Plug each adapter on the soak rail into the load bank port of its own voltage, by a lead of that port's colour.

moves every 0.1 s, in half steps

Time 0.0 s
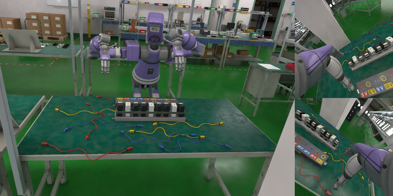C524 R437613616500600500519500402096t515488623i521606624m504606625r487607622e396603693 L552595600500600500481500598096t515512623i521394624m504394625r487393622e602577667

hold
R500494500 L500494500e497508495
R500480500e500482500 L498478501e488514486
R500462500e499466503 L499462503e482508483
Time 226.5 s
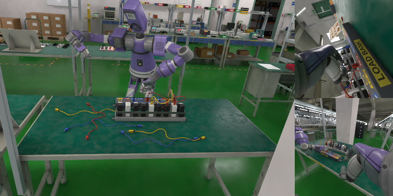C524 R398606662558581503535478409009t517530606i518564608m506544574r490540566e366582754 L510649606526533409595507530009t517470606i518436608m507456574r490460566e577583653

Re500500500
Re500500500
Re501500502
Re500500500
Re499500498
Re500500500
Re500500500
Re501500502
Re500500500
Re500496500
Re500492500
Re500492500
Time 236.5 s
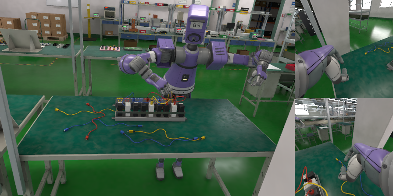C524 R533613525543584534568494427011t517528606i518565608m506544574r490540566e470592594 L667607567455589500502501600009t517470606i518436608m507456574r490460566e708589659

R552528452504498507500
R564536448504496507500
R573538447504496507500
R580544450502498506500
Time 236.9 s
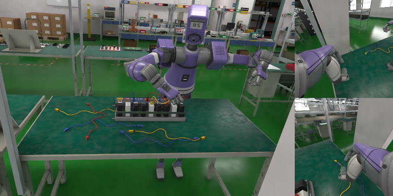C524 R548621514538584538570501429011t517528606i518565608m506544574r490540566e483595580 L667607567455589500502501600009t517470606i518436608m507456574r490460566e708589659

R580546457499498506500
R578550463498498504500
R580556469498498504500
R579562474497498502500
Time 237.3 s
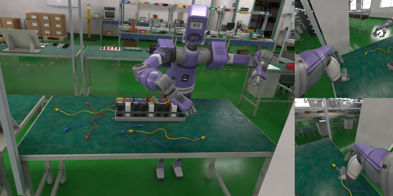C524 R565632506534586538572502430011t517528606i518565608m506544574r490540566e497599570 L667607567455589500502501600009t517470606i518436608m507456574r490460566e708589659

R576568481496498501500
R567572489496500501500
R562580495496500501500
R552582499496500501500
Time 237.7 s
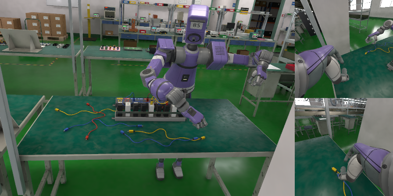C524 R580649504534587536572501431011t517528606i518565608m506544574r490540566e509606567 L667607567455589500502501600009t517470606i518436608m507456574r490460566e708589659

R541580504
R529572507
R516558506
R508540504
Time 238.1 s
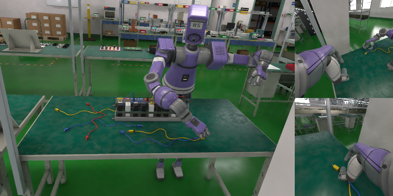C524 R585663505534587536572501431011t517528606i518565608m506544574r490540566e515613567 L667607567455589500502501600009t517470606i518436608m507456574r490460566e708589659

R505526504498500501500
R504510502
hold
hold
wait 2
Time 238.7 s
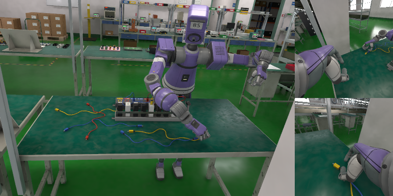C524 R586665505533588535572500431011t517528606i518565608m506544574r490540566e516614568 L667607567455589500502501600009t517470606i518436608m507456574r490460566e708589659

hold
hold
R509510511
R519520521
R520530523
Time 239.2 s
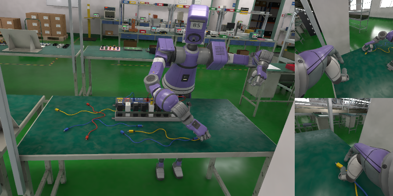C524 R589668508533588535572500431011t517528606i518565608m506544574r490540566e515615568 L667607567455589500502501600009t517470606i518436608m507456574r490460566e708589659

R515536516
R508530509
R502516503
R500506500
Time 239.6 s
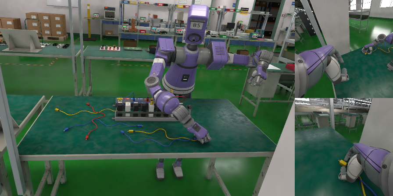C524 R590673510533588535572500431011t517528606i518565608m506544574r490540566e516618570 L667607567455589500502501600009t517470606i518436608m507456574r490460566e708589659

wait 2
Rt500503500i500497500
Rt500505500i500495500
hold
Rt500503500i501495500
